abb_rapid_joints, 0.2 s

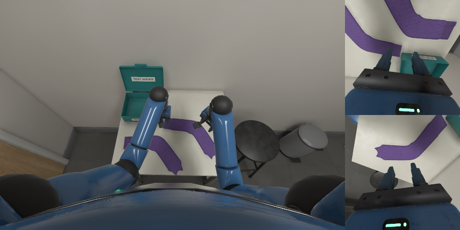R joints -7 1 121 0 -114 56, 439 -169 1032, 14 2 -99, 74 66 12, 44. L joints -22 14 96 0 -111 17, 483 57 989, 0 1 -100, 8 100 1, 54. Torso joints 815. Base. Head 0 60. Camera 97 0 1724, 50 0 -87, 0 -100 0
T_ROB_R: MoveAbsJ [-7.4,0.6,121.2,0.2,-113.9,55.8], vmax, fine, tool0;
T_ROB_R: g_MoveTo 44.4;
T_ROB_L: MoveAbsJ [-21.6,14.0,96.5,-0.3,-110.8,16.8], vmax, fine, tool0;
T_ROB_L: g_MoveTo 53.8;
Set_torso [815.1];
Set_base [0.0,0.0,0.0];
Set_head [0.1,60.0];

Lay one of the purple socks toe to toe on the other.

T_ROB_R: MoveAbsJ [-1.6,-3.9,122.0,0.2,-113.5,58.1], vmax, fine, tool0;
T_ROB_R: g_MoveTo 40.4;
T_ROB_L: MoveAbsJ [-22.8,21.8,85.4,0.0,-106.8,17.0], vmax, fine, tool0;
T_ROB_L: g_MoveTo 49.8;
Set_base [-0.1,-0.1,0.0];
